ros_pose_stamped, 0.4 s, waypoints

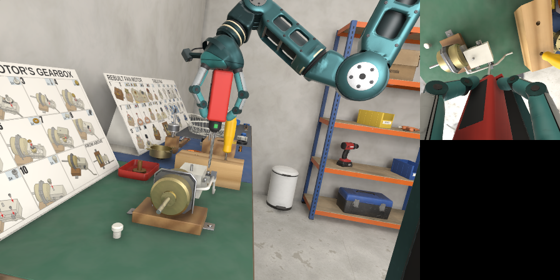R 433 -46 1017, -2 3 -100, -81 -58 0, 37, tips 0 -28 151, 18 10 150, -28 16 151. Camera 408 562 1077, 5 -98 -20, -99 -7 13
pose: {position: {x: 0.4328, y: -0.0455, z: 1.0174}, orientation: {x: -0.889, y: 0.458, z: 0.014, w: 0.007}}
gripper: {position: 0.0374}
thumb: {thumb_x: 0.0000, thumb_y: -0.0277, thumb_z: 0.1511}
index: {index_x: 0.0181, index_y: 0.0105, index_z: 0.1499}
middle: {middle_x: -0.0280, middle_y: 0.0162, middle_z: 0.1515}

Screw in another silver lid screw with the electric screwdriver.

pose: {position: {x: 0.4340, y: -0.0469, z: 1.0025}, orientation: {x: -0.889, y: 0.458, z: 0.024, w: 0.011}}
gripper: {position: 0.0224}
thumb: {thumb_x: 0.0000, thumb_y: -0.0007, thumb_z: 0.1380}
index: {index_x: -0.0109, index_y: -0.0064, index_z: 0.1299}
middle: {middle_x: 0.0041, middle_y: -0.0095, middle_z: 0.1306}
